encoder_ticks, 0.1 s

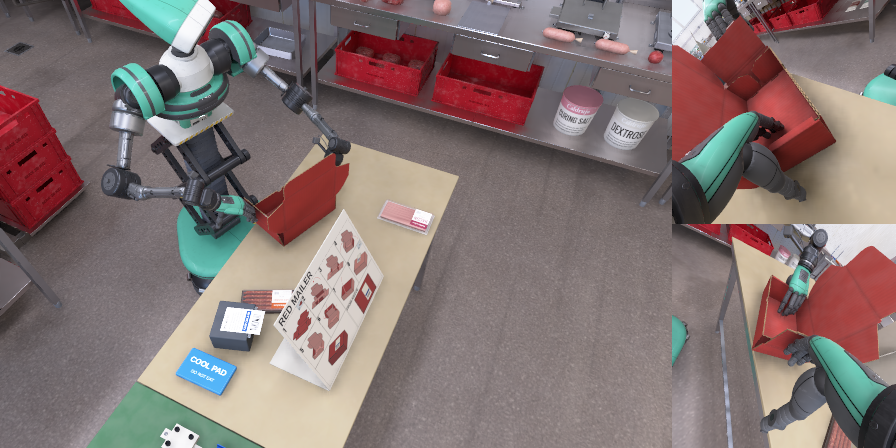R joints 40 43 -22 96 79 -84 -42, 508 -214 905, -1 1 -100, 37 93 1, 93, tips 15 -15 121, 20 101 125, 4 85 125, -12 95 122, -28 103 103. L joints 56 20 -39 61 76 -83 -72, 566 105 816, 0 0 -100, 3 100 0, 96, tips 15 8 124, 21 -103 125, 3 -108 124, -12 -102 122, -28 -101 104. Torso joints 248. Base. Camera 1450 -752 2119, -43 48 -77, 73 68 1
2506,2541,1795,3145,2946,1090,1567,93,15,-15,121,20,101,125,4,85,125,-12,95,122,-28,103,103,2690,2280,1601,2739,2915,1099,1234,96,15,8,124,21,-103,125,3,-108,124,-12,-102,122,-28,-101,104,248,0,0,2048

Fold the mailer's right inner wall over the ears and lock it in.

2553,2512,1783,3083,2970,1064,1509,90,15,-17,121,21,92,125,4,82,125,-12,84,122,-27,97,106,2699,2269,1572,2709,2882,1093,1238,83,15,8,125,20,-102,125,5,-80,127,-12,-102,122,-28,-102,104,247,0,0,2048
